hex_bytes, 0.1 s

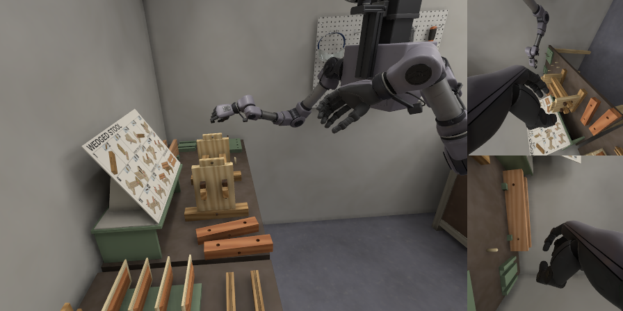R -129 394 1393, -58 61 53, -79 -25 -57, 11, tips 16 28 108, 22 65 110, 5 44 74, -11 40 67, -27 38 60. L 258 211 651, -71 70 -3, 4 0 -100, 46, tips 15 -16 124, 23 -77 125, 5 -77 125, -14 -78 122, -35 -78 109. Base. Camera 1416, -2 40 91, 100 5 0

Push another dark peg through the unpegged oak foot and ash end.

84371E8AB85279B85EE2D80080080080080080080080080080080080080080080080080080080080080084E800800800800800800800800800800800800800800800800800800
